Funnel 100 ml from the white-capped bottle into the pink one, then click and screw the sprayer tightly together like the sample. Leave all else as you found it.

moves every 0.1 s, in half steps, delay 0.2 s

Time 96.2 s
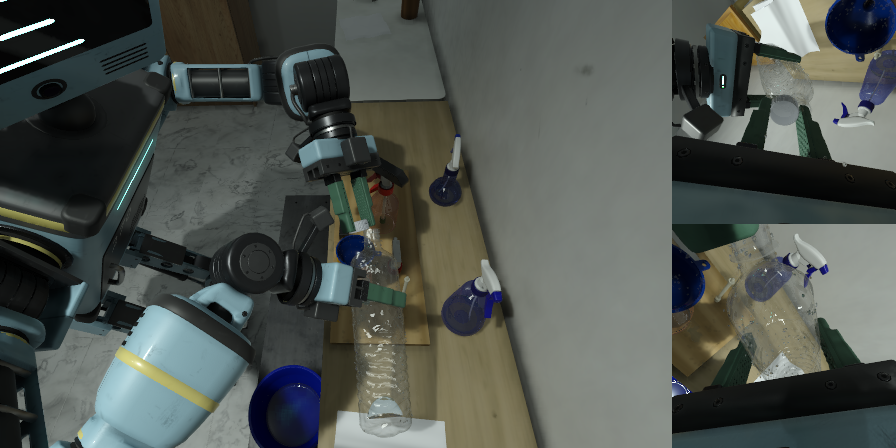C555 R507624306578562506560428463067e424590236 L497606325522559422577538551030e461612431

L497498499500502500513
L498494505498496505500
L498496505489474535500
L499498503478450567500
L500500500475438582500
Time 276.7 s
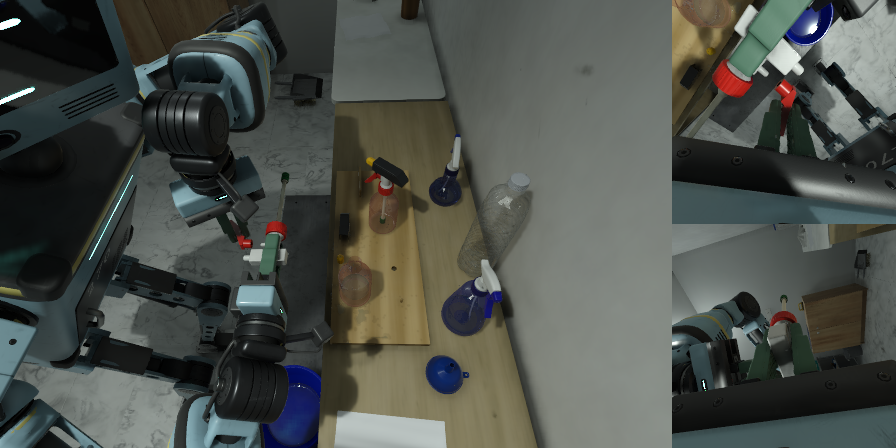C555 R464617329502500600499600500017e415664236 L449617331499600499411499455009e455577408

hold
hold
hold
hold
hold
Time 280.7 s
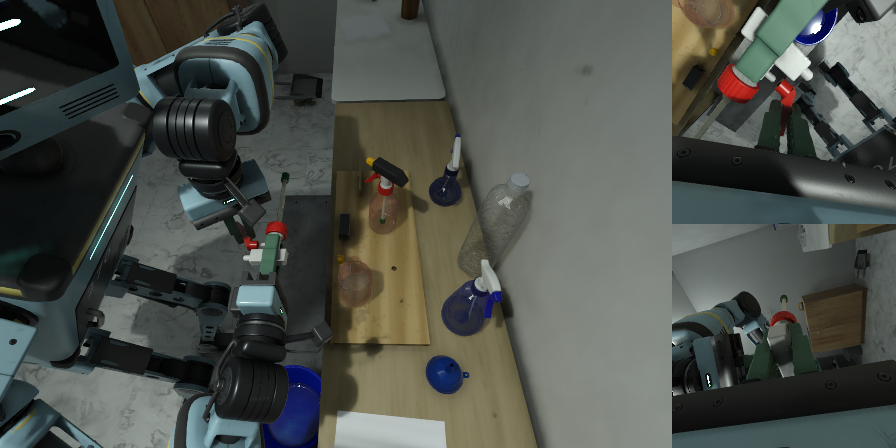C555 R464617329502500600499600500017e415664236 L451619332500600501411500455009e455577408

L502498499499500498500
hold
hold
hold
hold
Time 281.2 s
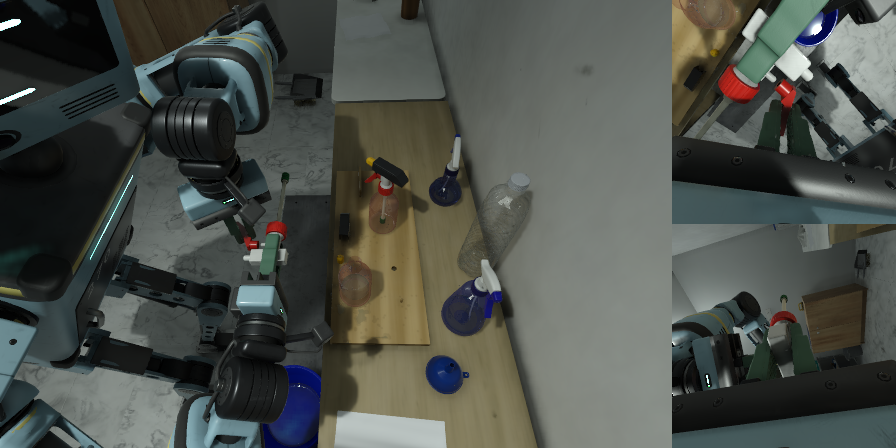C555 R464617329502500600499600500017e415664236 L451619332500600500411501455009e455577408

hold
hold
hold
hold
hold
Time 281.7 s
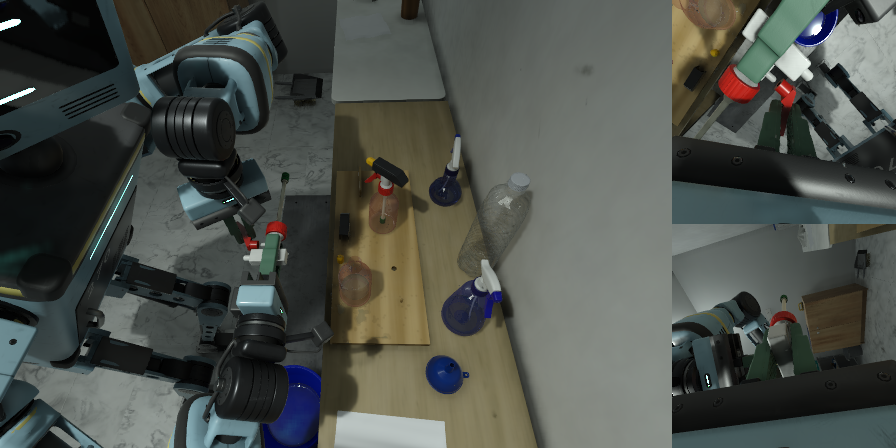C555 R464617329502500600499600500016e415664236 L451619332501600500411501455009e455577408

hold
hold
hold
hold
hold
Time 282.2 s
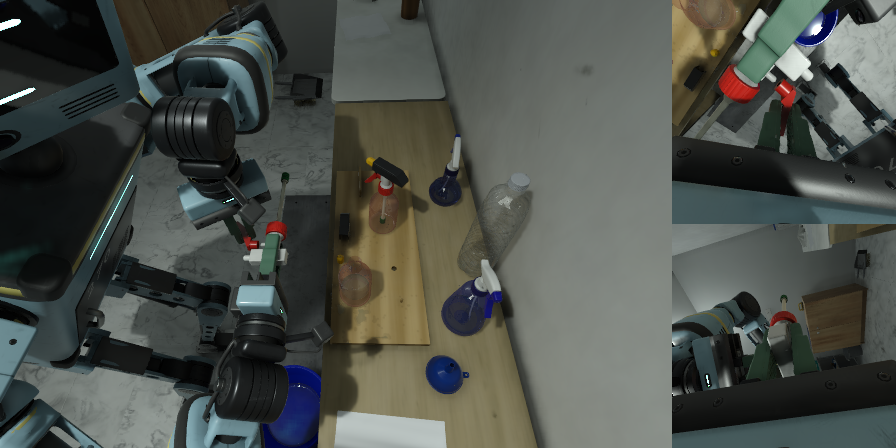C555 R464617329502500600499600500016e415664236 L451619332501600500411501455009e455577408

hold
hold
hold
hold
hold
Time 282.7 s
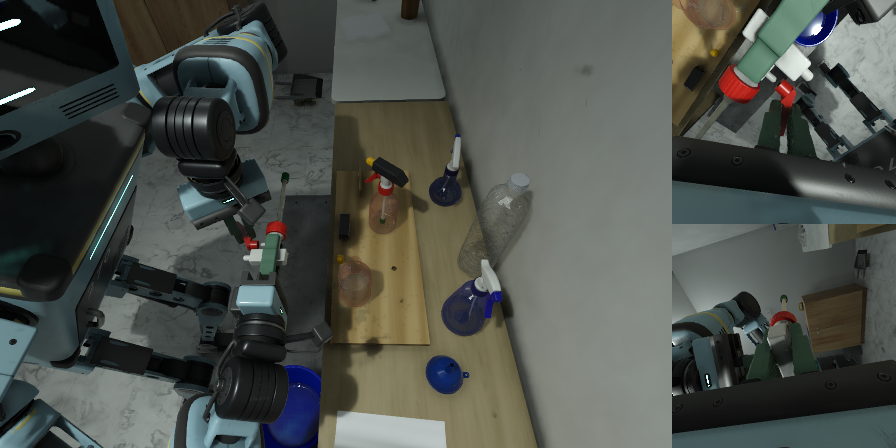C555 R464617329502500600499600500016e415664236 L451619332501600500411501455009e455577408

hold
hold
hold
hold
L503502501
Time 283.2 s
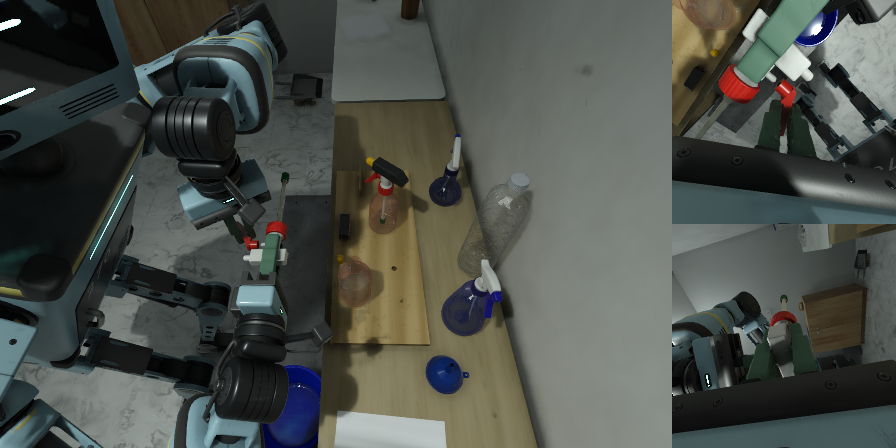C555 R464617329502500600499600500016e415664236 L451619332501600500411501455009e455577408

L504502500
L507500501
L511500500
L513500499
L513500499502500499500
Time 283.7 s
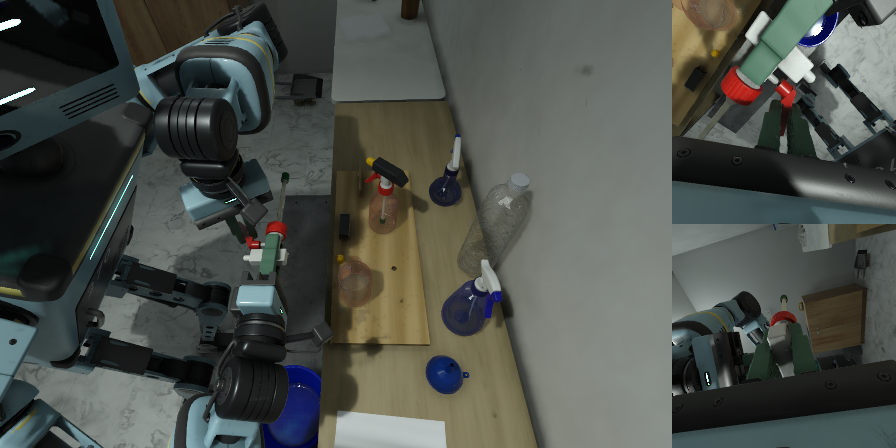C555 R464617329502500600499600500016e415664236 L452619332501600500411501455009e455577409

L513500499
L506502500
L503502501
hold
hold
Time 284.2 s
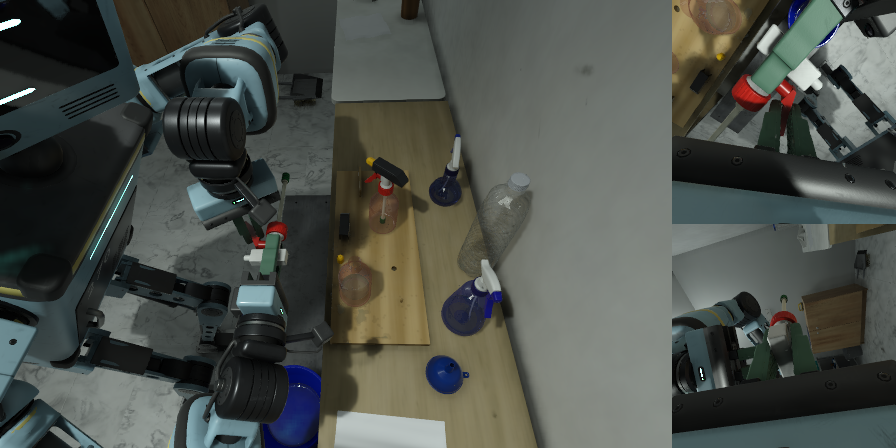C555 R464617329503500600499600500016e415664236 L455619332501600501411501455009e455577408

hold
L506502500
L513502501
L517502499
L518500501
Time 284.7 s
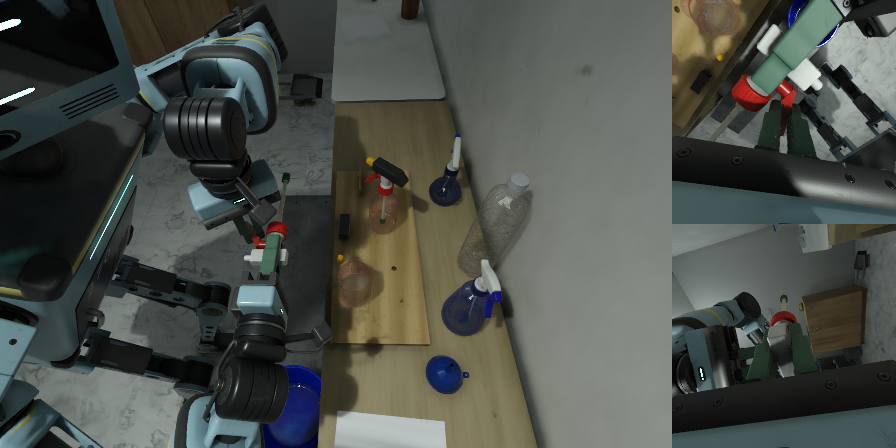C555 R465617329503500600499600500016e415664236 L455619332501600501411501455009e455577408

L516500502
R488498503
L512502502
hold
hold
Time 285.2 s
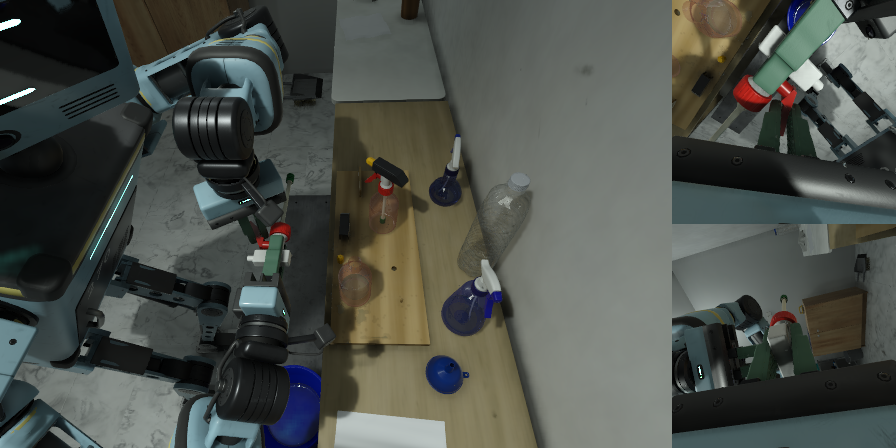C555 R466617329505500600499600500017e415664236 L457619332499600501410500456009e455578408

L503502503
L496502502
L492502501
L490502502
L492502501
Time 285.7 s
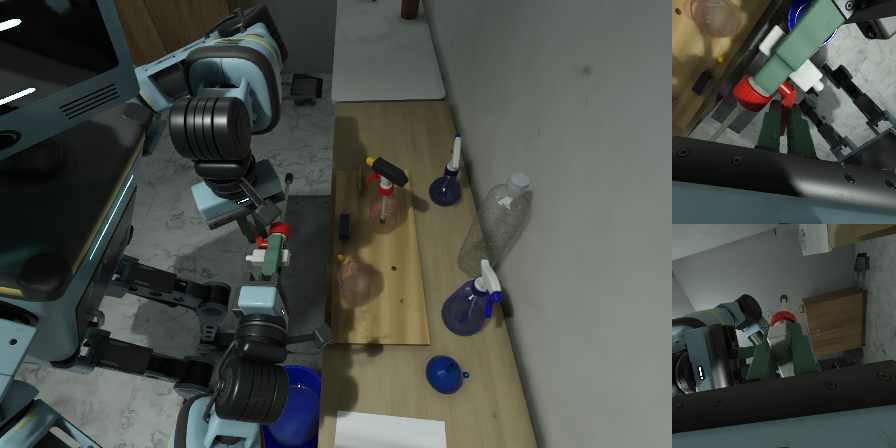C555 R465617329504500600499600500016e415664236 L456619332500600501411501455009e455578408

hold
hold
hold
hold
L500502500
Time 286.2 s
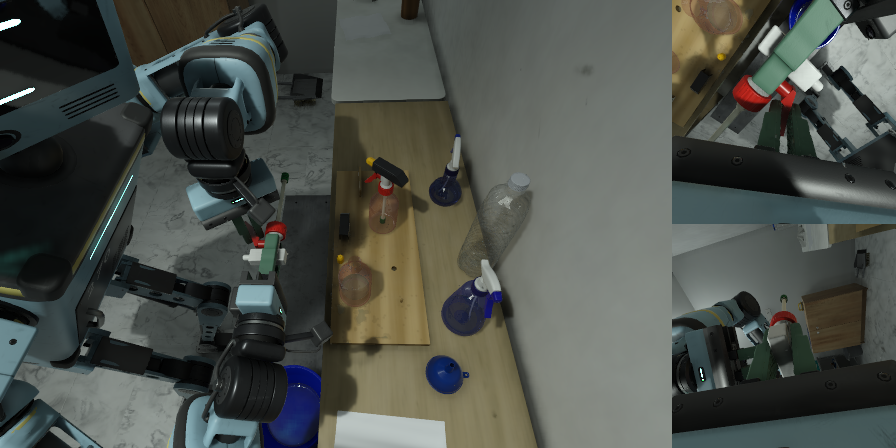C555 R464617329502500600499600500016e415664236 L455619332502600501411502454009e455577408

L503502501499502503510
L503502501499502503509
L501502502501500502500
hold
hold
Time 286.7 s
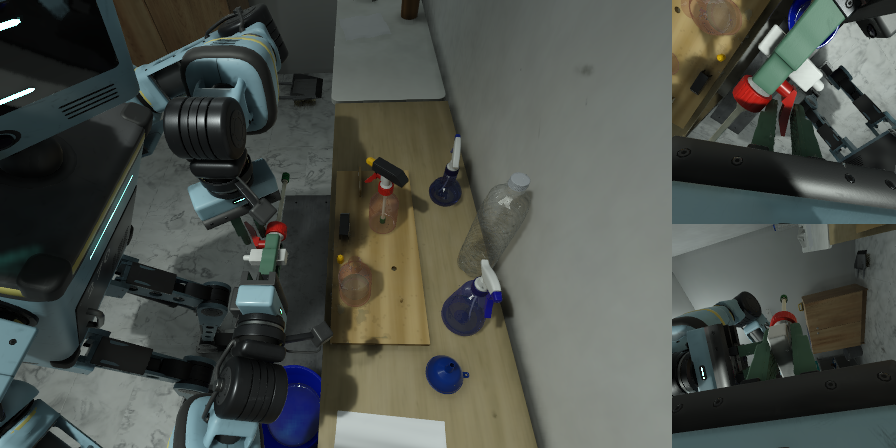C555 R464616329503500600499600500016e415664236 L455619332501600500411501455018e455578408

hold
hold
hold
hold
hold
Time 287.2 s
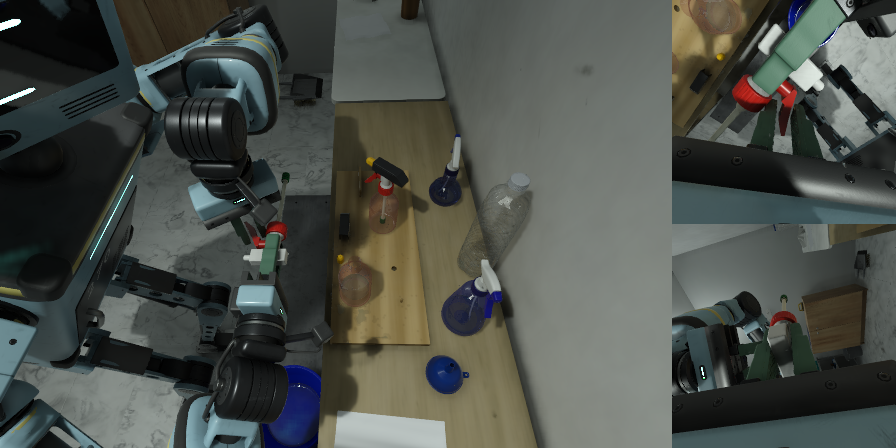C555 R464616329503500600499600500016e415664236 L455619332501600501411501455018e455578408

hold
hold
hold
hold
hold
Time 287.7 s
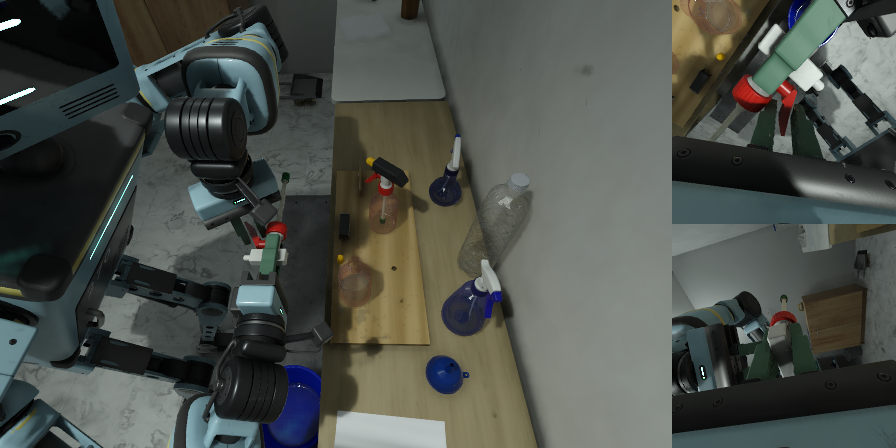C555 R464617329503500600499600500016e415664236 L455619332501600501411501455018e455578408

hold
hold
hold
hold
hold
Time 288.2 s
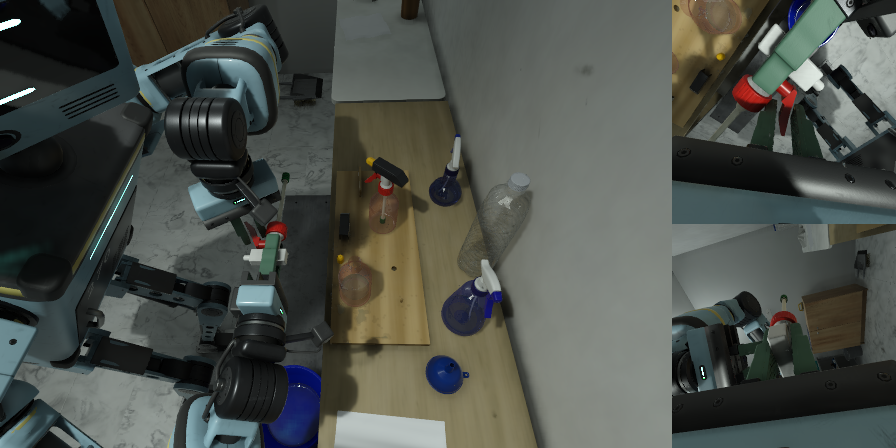C555 R464617329503500600499600500016e415664236 L455619332501600501411501455018e455578408

hold
hold
hold
hold
hold
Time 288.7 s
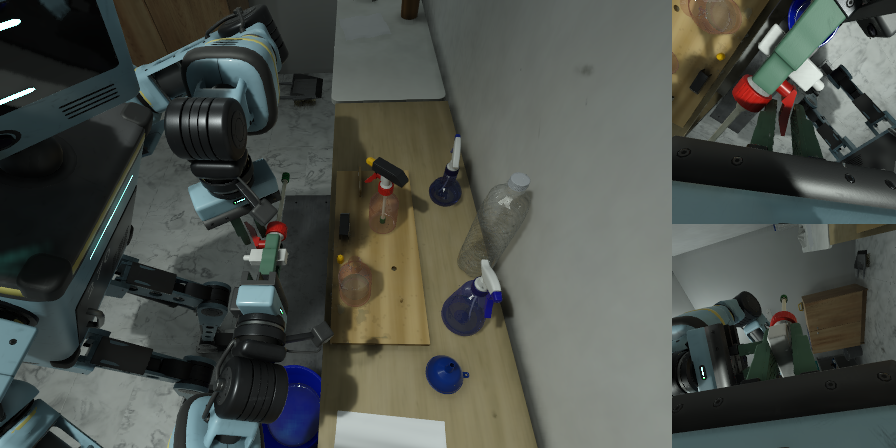C555 R464617329503500600499600500016e415664236 L455619332501600501411501455018e455578408

hold
hold
hold
hold
hold
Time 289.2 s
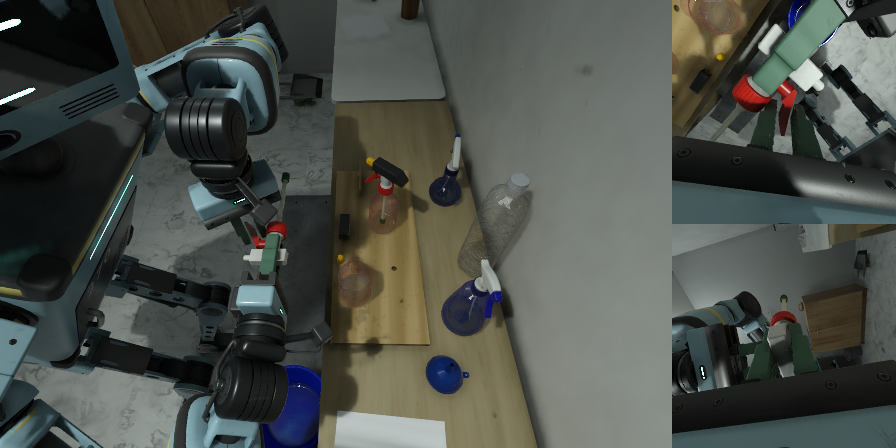C555 R464617329503500600499600500016e415664236 L455619332501600501411501455018e455578408

hold
hold
hold
hold
hold
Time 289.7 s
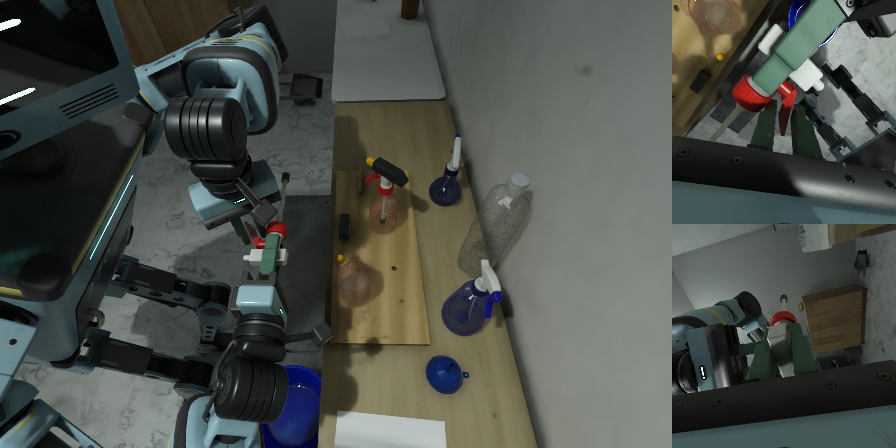C555 R464617329503500600499600500016e415664236 L455619332501600501411501455018e455578408

hold
hold
hold
hold
hold
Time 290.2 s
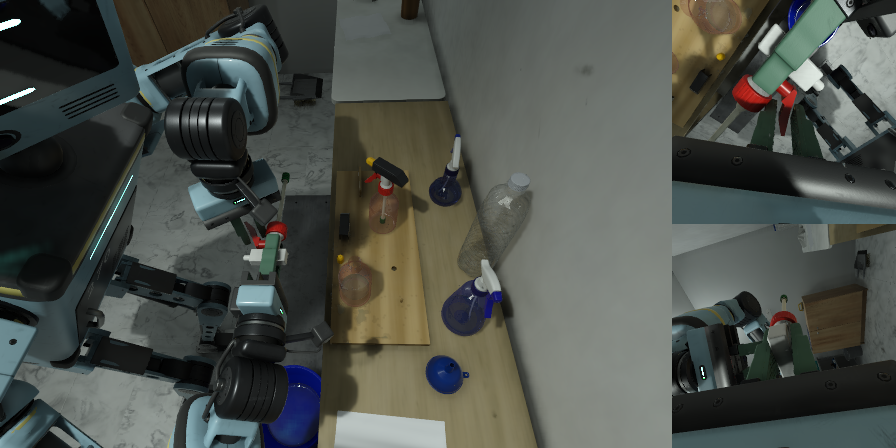C555 R464617329503500600499600500016e415664236 L455619332501600501411501455018e455578408

hold
hold
hold
hold
hold
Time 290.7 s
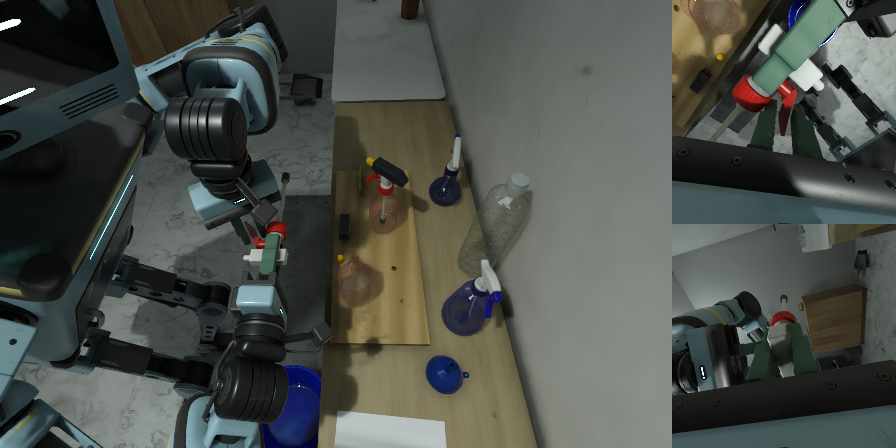C555 R464617329503500600499600500016e415664236 L455619332501600501411501455018e455578408

hold
hold
hold
hold
hold
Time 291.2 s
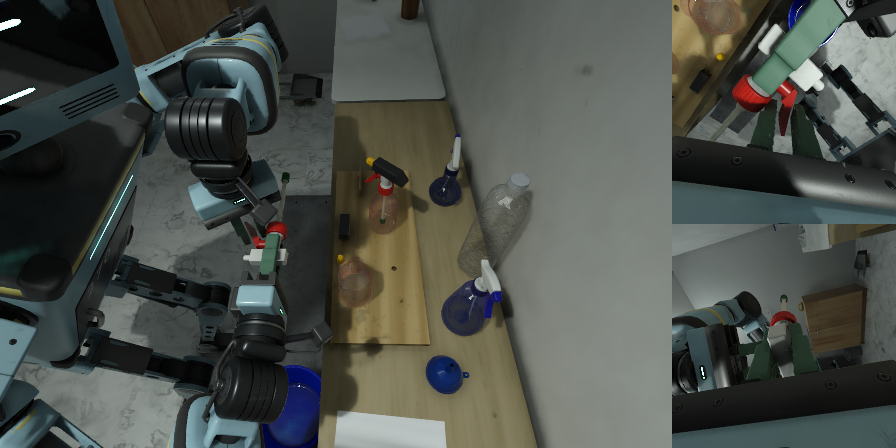C555 R464617329503500600499600500016e415664236 L455619332501600501411501455018e455578408

hold
hold
hold
hold
hold
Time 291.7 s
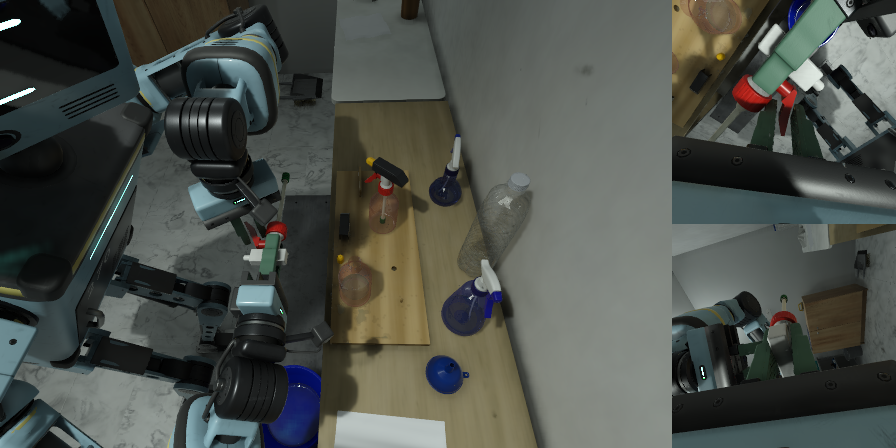C555 R464617329503500600499600500016e415664236 L455619332501600501411501455018e455578408

hold
hold
hold
hold
hold
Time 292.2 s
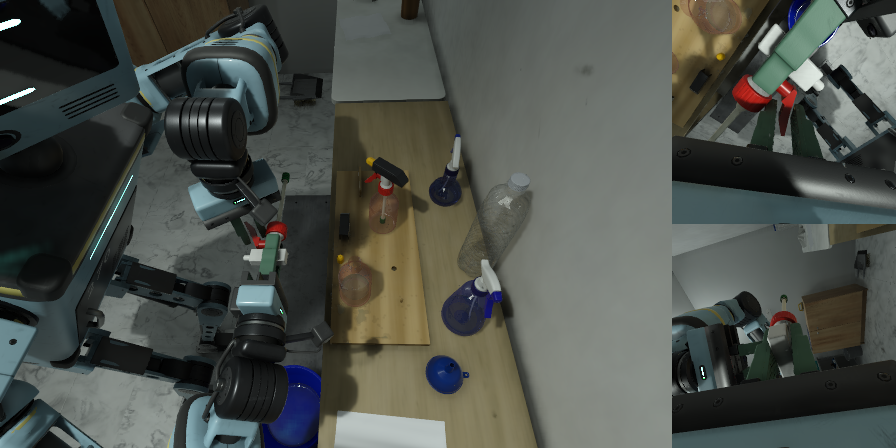C555 R464617329503500600499600500016e415664236 L455619332501600501411501455018e455578408

hold
hold
hold
hold
hold
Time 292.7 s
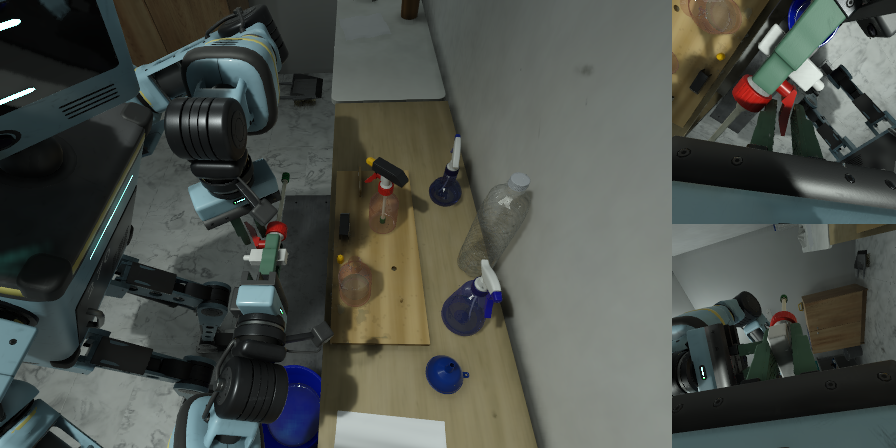C555 R464617329503500600499600500016e415664236 L455619332501600501411501455018e455578408

hold
hold
hold
hold
hold
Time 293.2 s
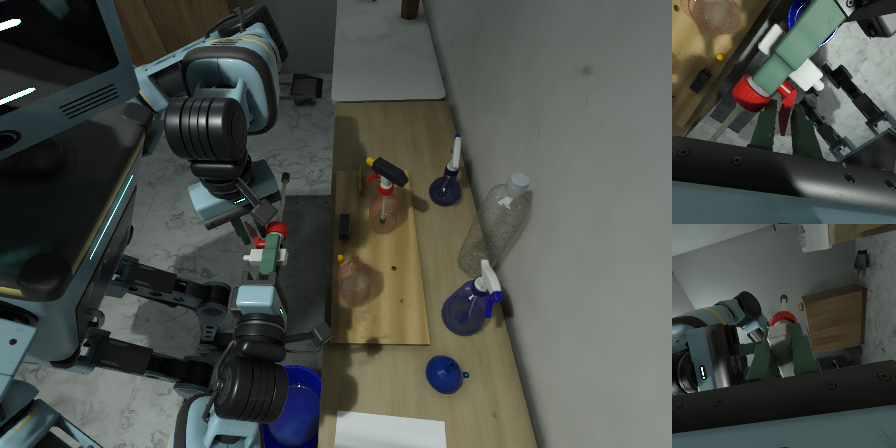C555 R464617329503500600499600500016e415664236 L455619332501600501411501455018e455578408

hold
hold
hold
hold
hold
